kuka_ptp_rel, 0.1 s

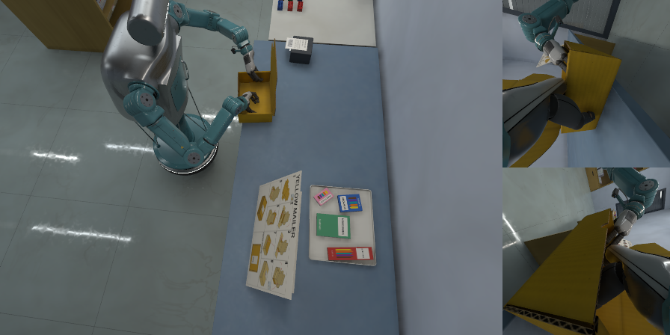R joints 50 23 -43 112 49 -69 -47, 532 -23 799, 51 7 -85, -5 100 5, 51, tips 14 13 124, 21 79 125, 4 79 126. L joints 40 46 -32 122 58 -56 -49, 535 155 811, 60 -3 -80, -8 99 -9, 4, tips 17 -44 122, 21 -62 124, 4 -63 124. Torso joints 178. Base. Camera 646 -768 1920, -7 35 -93, 99 13 -3

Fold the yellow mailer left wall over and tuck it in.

R: GRIP(38.0)
R: SET_thumb({thumb_x -4.4, thumb_y 5.0, thumb_z -0.1})
R: SET_index({index_x -0.5, index_y -6.6, index_z -0.3})
R: SET_middle({middle_x 0.0, middle_y -5.5, middle_z 0.0})
L: PTP_REL {A1 0.25, A2 -0.31, A3 -0.28, A4 0.09, A5 -0.89, A6 -0.62, A7 0.66}
L: GRIP(0.4)
L: SET_thumb({thumb_x -1.5, thumb_y 13.7, thumb_z 7.7})
L: SET_index({index_x 0.5, index_y -6.6, index_z 2.7})
L: SET_middle({middle_x -0.1, middle_y -4.0, middle_z 1.9})
